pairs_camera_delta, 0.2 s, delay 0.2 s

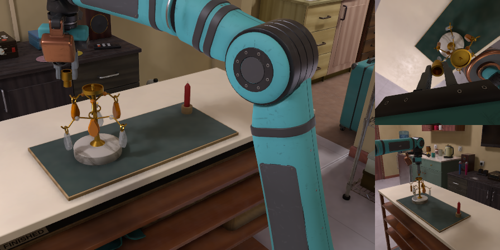R -305 -129 1016, -8 89 46, 99 2 13, 28. Camera 615, 3 -88 -47

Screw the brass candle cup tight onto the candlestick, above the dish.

position x=+51 y=-26 z=-10 rotation rx=+1.2 ry=-18.0 rz=-11.1 grip=-6
